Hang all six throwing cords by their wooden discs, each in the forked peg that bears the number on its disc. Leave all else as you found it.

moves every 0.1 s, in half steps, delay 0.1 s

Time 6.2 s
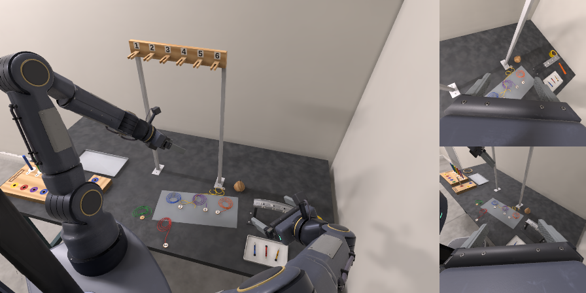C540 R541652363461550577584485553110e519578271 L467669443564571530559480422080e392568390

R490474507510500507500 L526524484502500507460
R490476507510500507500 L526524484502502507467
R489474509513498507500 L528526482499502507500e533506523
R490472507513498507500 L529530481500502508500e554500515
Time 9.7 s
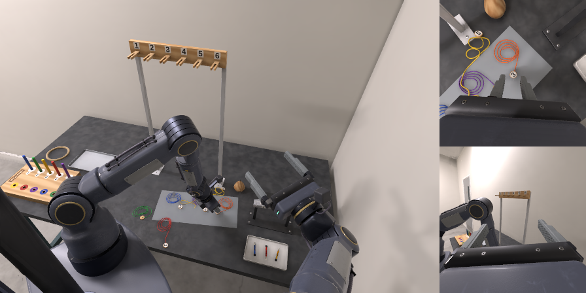C540 R534613368449483585586484548110e522581266 L505741425533592522556500417033e478612391

L513534507
L507526504500500500500
L503518503
L500512503
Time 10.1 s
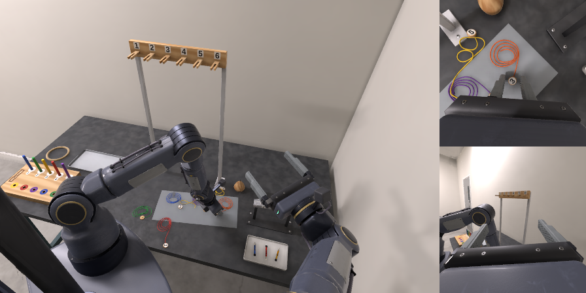C540 R534613368449483585586484548110e522581266 L507748426532592522556500417033e480619392

hold
hold
L499498499500500500483
hold
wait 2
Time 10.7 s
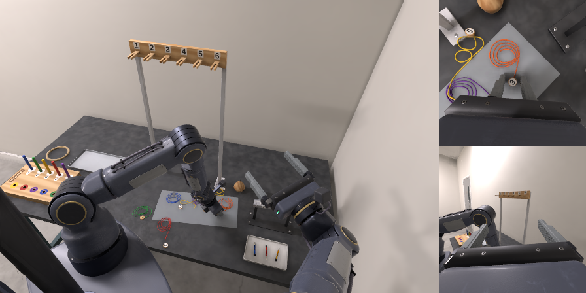C540 R534613368449483585586484548110e522581266 L507748426532592522556500417033e480619392

hold
hold
hold
hold
L497484500500500500496
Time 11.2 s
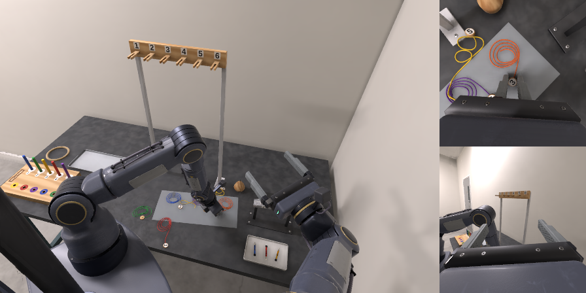C540 R534613368449483585586484548110e522581266 L507748426532592522556500417019e480619392

L497464500
L499444499
L497432500
L496418502
